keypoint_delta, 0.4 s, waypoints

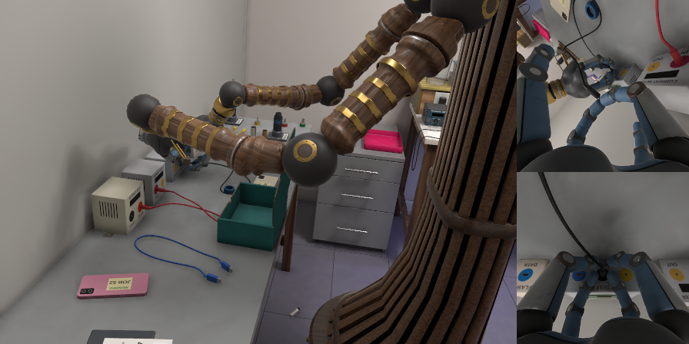R -197 617 1408, -48 87 9, -74 -35 -58, 28, tips 0 -24 179, 25 0 179, 1 23 179, -24 -2 179. L -204 489 1250, 15 57 81, -11 82 -56, 0, tips 0 7 163, 116 0 177, 0 -8 163, -116 0 177. Base. Camera 1465, 2 42 91, 100 -5 0

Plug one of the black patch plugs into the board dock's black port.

R496438502513507507493499492t500500500i501500500m493514504r486509504 L500500500t500487488i500500499m499517485r500500500 B500501500
